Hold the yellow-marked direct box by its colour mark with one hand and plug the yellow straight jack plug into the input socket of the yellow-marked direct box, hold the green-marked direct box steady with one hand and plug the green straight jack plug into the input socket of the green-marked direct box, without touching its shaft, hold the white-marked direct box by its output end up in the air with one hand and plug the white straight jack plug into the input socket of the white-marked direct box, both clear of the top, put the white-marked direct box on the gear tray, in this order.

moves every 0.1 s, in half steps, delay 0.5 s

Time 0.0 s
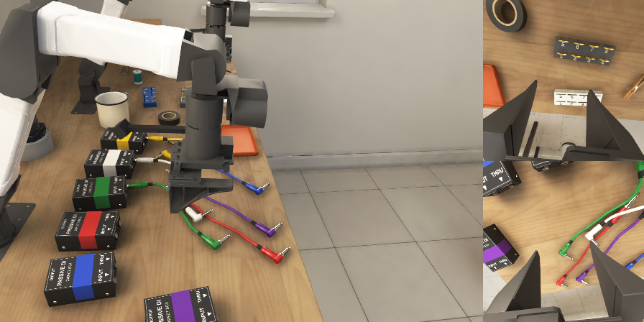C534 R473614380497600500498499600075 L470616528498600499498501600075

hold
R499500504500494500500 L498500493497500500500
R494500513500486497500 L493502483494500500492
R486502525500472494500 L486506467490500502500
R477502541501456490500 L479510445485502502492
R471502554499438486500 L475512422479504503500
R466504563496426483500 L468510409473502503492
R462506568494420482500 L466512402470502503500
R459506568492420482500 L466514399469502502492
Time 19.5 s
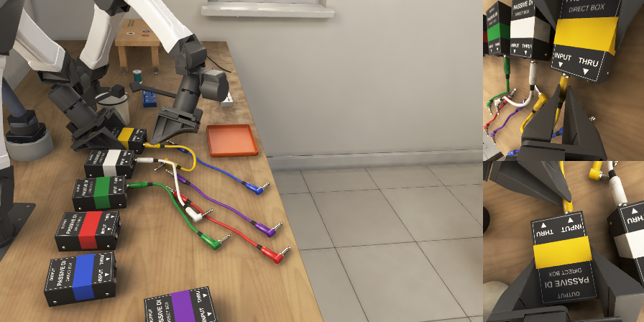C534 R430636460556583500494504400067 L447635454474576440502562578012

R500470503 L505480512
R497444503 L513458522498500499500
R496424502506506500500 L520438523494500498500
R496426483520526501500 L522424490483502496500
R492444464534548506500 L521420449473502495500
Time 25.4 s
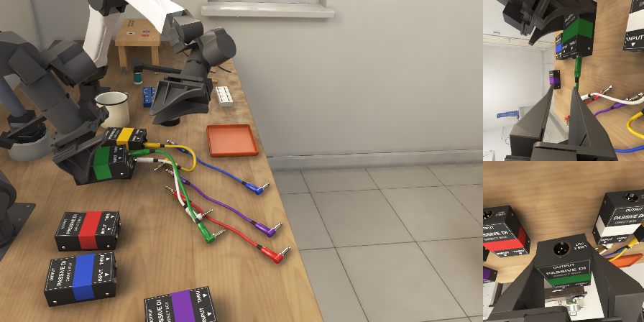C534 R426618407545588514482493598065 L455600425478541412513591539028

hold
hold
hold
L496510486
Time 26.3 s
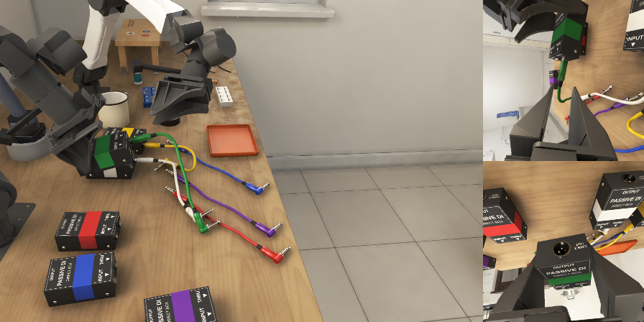C534 R428614408552584516481493598065 L455600425478541412513591539028

L490518465
L497514470500498500494
L501506480
L501502490
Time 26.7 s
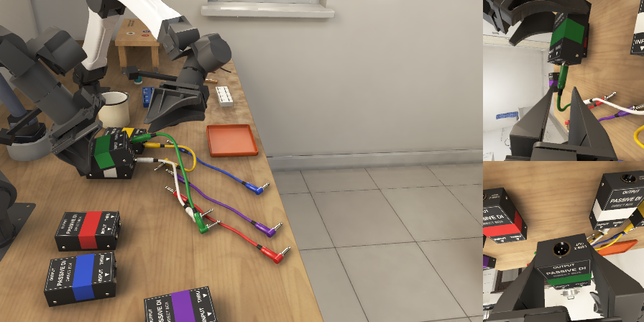C534 R428614408552584516481493598065 L452602417478542412513591539028

hold
L501502496500500500479
L501500498
L503498500
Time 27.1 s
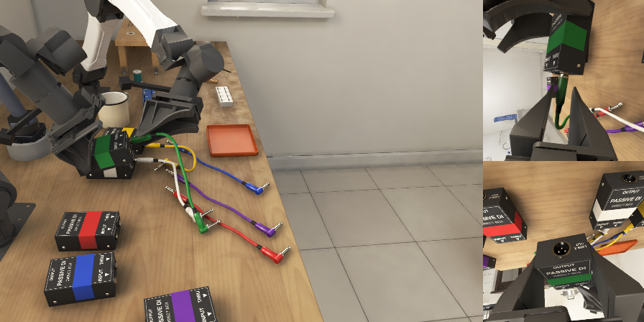C534 R428614408552584516481493598065 L450606412478542412513591540022

hold
hold
R469504489495494512500 L551486502495486485500
R418530466483488535500 L603472510491472471500
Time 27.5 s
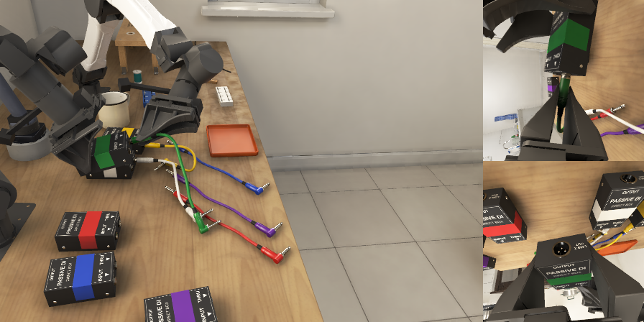C534 R427614408552584516481493598065 L451605411478542412513591540012

R378546442473484553500 L637460513489462461500
R350552423466480566500 L663450517487454454500
R348554421465480568500 L674450522485452453500
R357554426 L679452526485456453500
R372550434470482562500 L678450527487458454500
R403536450478486550500 L661448526487464460500
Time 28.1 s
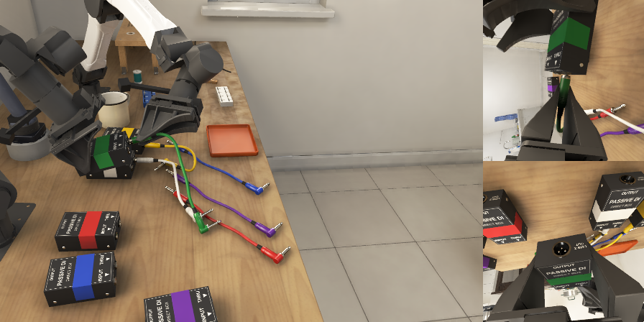C534 R425615407550585515481493598065 L452605412480543412514590540012

R500494497499498504500 L569456509489494485500
R591452547523510462500 L460482473495526512500
R596442557529510454500 L437506453491534519500
R558452537522506466500 L470518450485524511500
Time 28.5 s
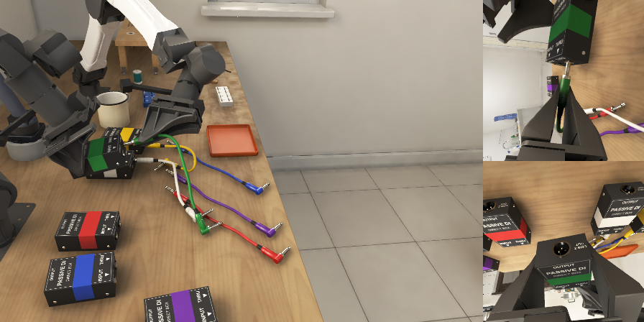C534 R422616406547587514480495598065 L456606412482543411514590541012

R528468516 L494522458482512503500
R531474513508502488500 L496516465481506497500
R529476515 L497506479484502497500
L497500492491502498500
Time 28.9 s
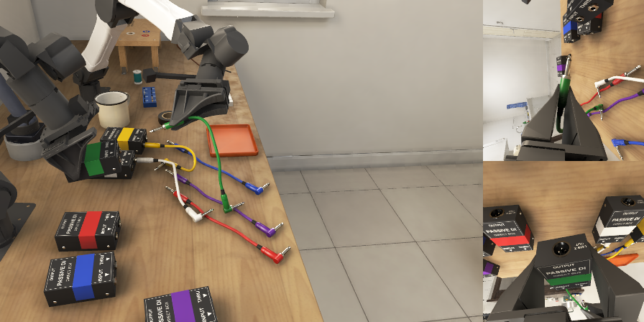C534 R427615408551584517480493598065 L463598412480536409516593533012

hold
hold
L493492499500500494500
L490486499499498492500
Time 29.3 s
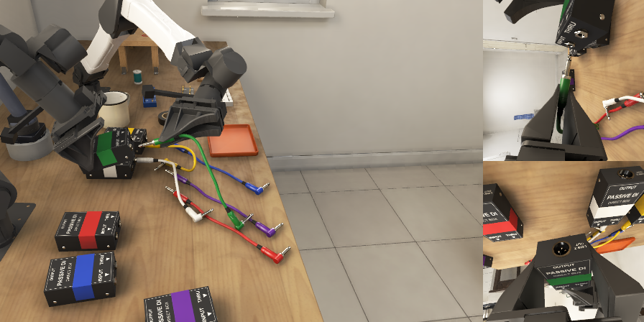C534 R429614409554583517481492598065 L462602405475526407517596522012

L486486498499498492500
L483486498
L480486496497500497500
L474486496496502499500
L468490494497506500500
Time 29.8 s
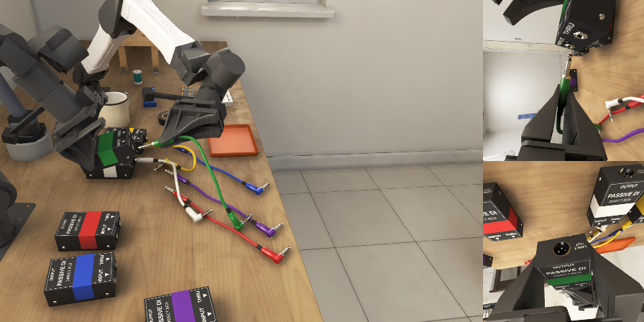C534 R429614409554583517481492598065 L462602405476526406519596522012

L463492494
L464492493
hold
hold
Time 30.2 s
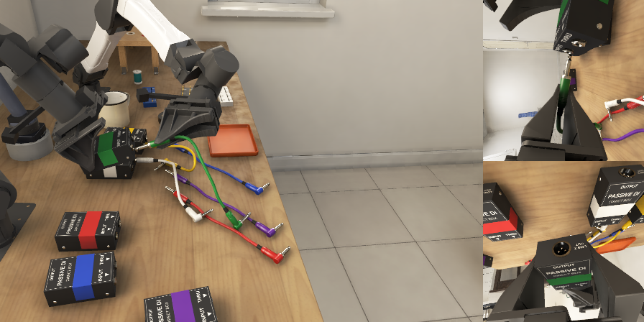C534 R429614409553583517481492598065 L461602405479527406520595523012

hold
L491494498498508506500
L510494501496506507500
L506486500495504503500
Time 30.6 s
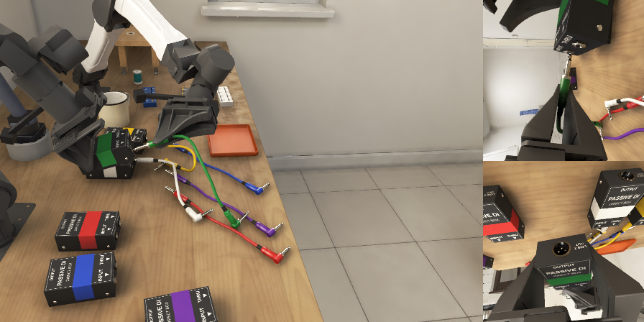C534 R428614408552584517481492598065 L460602405481527406522595523012

L489480498496504499500
L482488500
L476496500
L470496498499504502500
R528472519 L463496494499508502500
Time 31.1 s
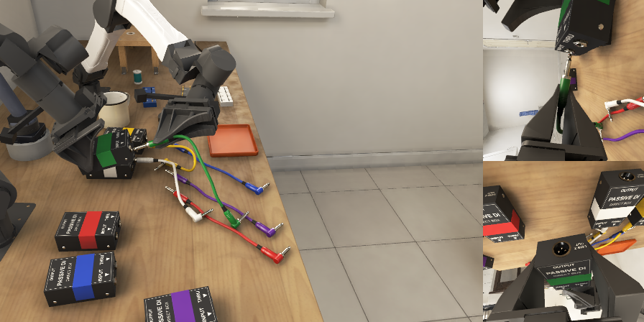C534 R428614408552584517481492598065 L461602405479526406520595522012

L467492492
hold
L480488496
hold
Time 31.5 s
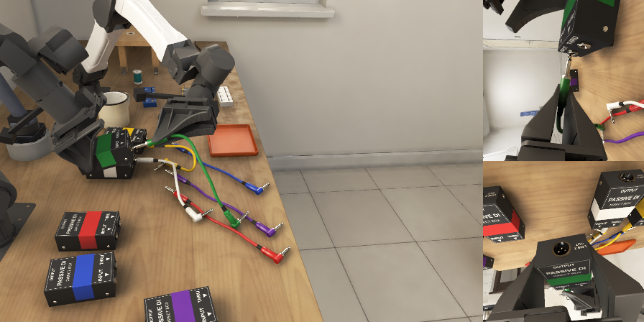C534 R428614408552584517481492598065 L459602405480526406520596522012

hold
hold
R585424542524508457500 L428498488501522511500
R638378564536512434500 L377508483504536522500
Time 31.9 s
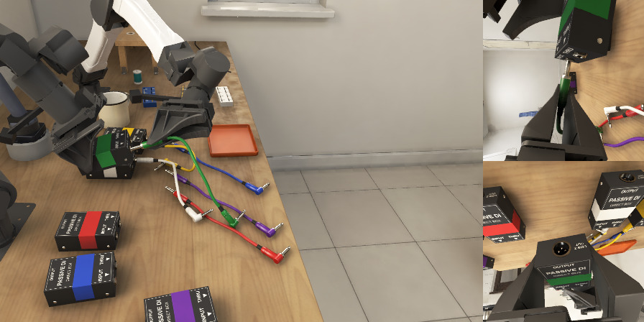C534 R428614408552584516481493598065 L457602405479526406519596522012

R674332577549518413500 L329516486508550533500
R691296582558522397500 L287522492511560539500
R691284582562524392500 L271524495511564542500
R683286577 L274530495513566540500
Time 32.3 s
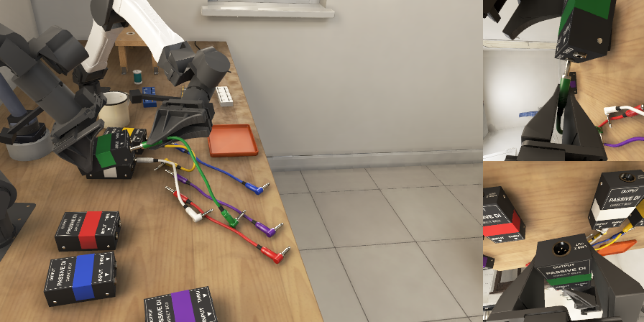C534 R428614408552584516481493598065 L457603405478526406519596522012

L271534495
R670298573558526402500 L281536495516566543500
R625352561546522426500 L335534492514552533500
R571410540531516452500 L401530488508534518500
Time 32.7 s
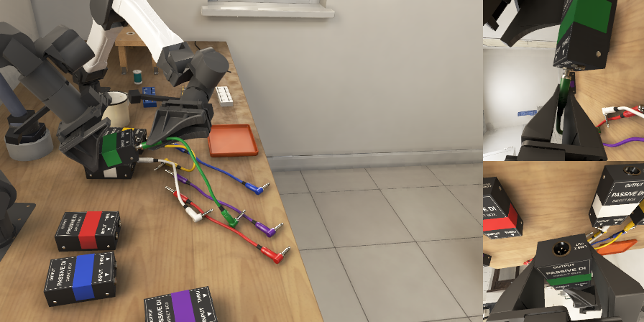C534 R433613410555582517480493598065 L454602404478525406519596521012

R512460508513510482500 L471514494503512505500
R473496482500504503500 L531500503498494493500
R497490492504504495500 L527502505498496493500
R526476510507506485500 L506508505500502497500
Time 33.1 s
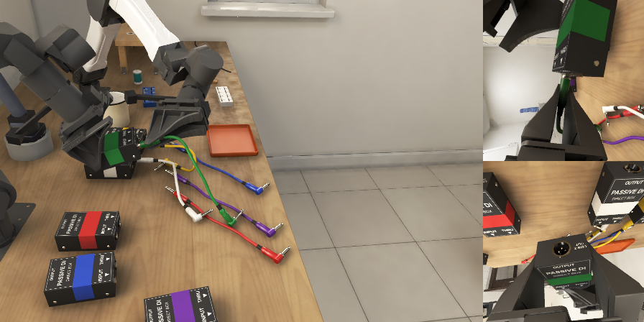C534 R432613410554582518479493597065 L454602405481525405519596521012

R534474516507504482500 L499512504500502500500
hold
hold
hold
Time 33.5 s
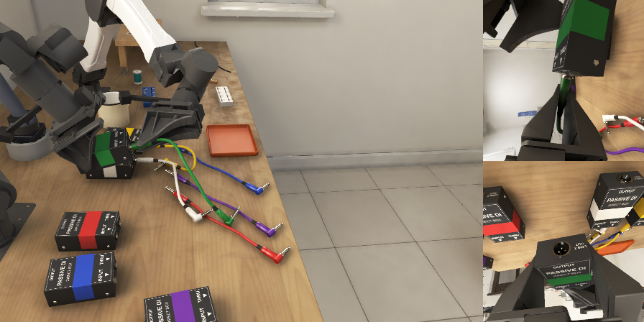C534 R427613408551584518480492598065 L452603403480526406519596522012

R528472514
hold
R528472514509504484500 L497512503500502500515
hold
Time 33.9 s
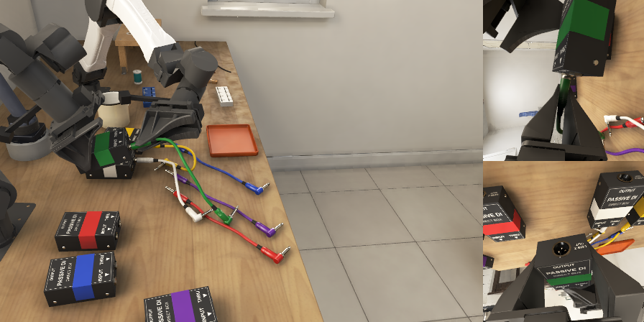C534 R428613408552584518480492598065 L452603404480526405519596522012

hold
L500508503501502498500
L500506506
L502498515
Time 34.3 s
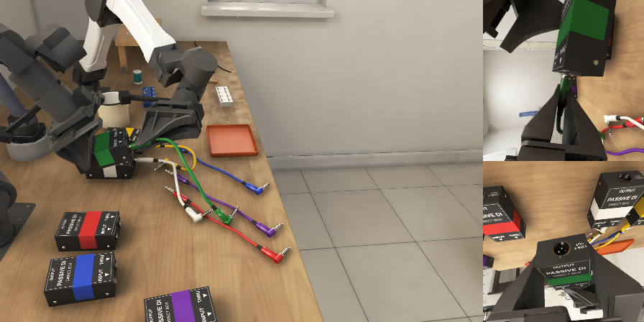C534 R428613408552584517480492598065 L452603404480526406519596522012

R524478513508504488500 L508488533
R515488510507502495500 L513480559499498502500
R505506507503502505500 L514474578
R496532505498502517500 L511476591
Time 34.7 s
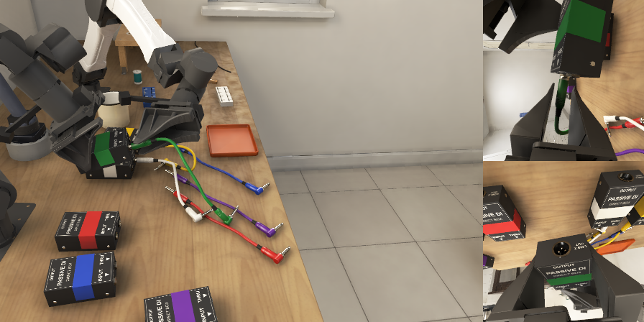C534 R428613408552584517480492598065 L452603404479526406519596522027

R492556503494502522500 L505482586
R496564505496502517500 L501490569
R503560508500502506500 L499494547
R512552510 L499496526
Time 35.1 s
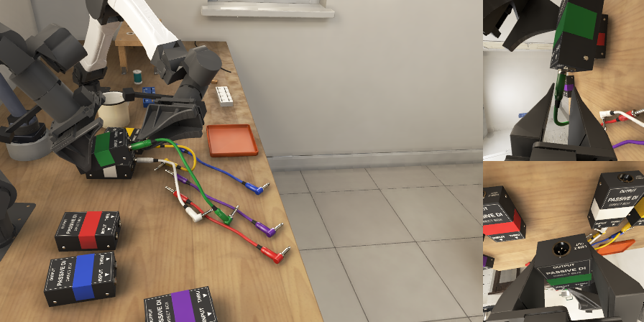C534 R427614408551585517480492598065 L454603410479526406519596522027

R516542512507502492500 L498496511
R519530511
R516520509504500493500
R506514500500500497500
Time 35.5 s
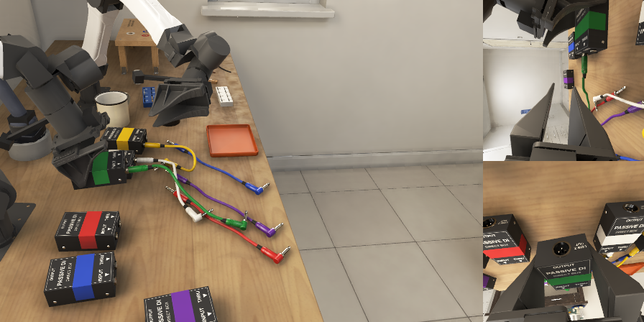C534 R423625406534593512481494598065 L456599425480525405519596522027

R498510496499500502500
R501504498
hold
R501504498498502499500
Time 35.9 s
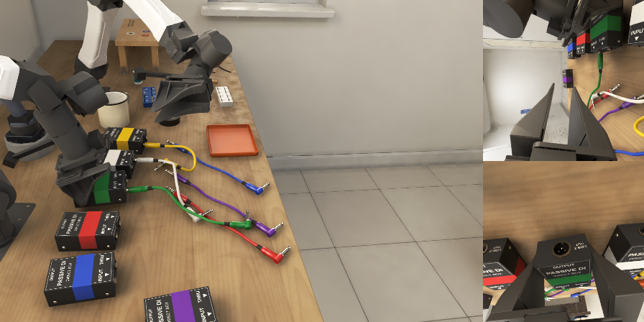C534 R422636406532594512482494598065 L456600428480526406519596522027

hold
hold
R503504497500502500510
hold
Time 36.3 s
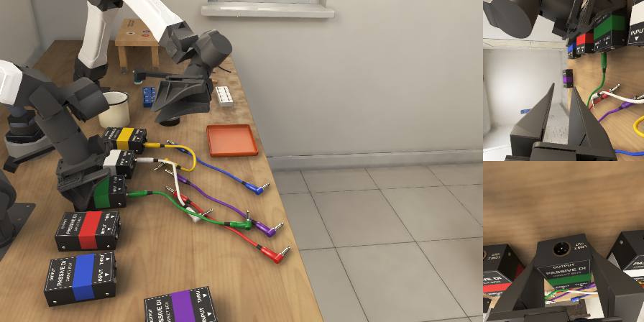C534 R421638406531594511481495598065 L456600428480526406518596522027

hold
hold
R500500500 L496498505503500500500
R500490500 L492508509510500501500
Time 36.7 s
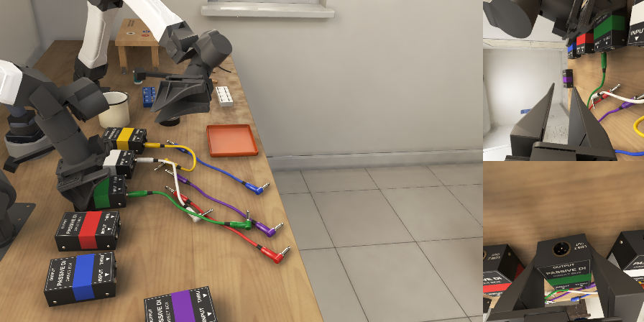C534 R421638406531594511481495598069 L456600428480526406518596522027

R501470498 L493524515523498504500
R503444500 L493540520539494507500
R502428510501500493500 L490556526555490510500
R498430533500504484500 L482580532569486512500
R491450556501510474500 L476590537575486512500
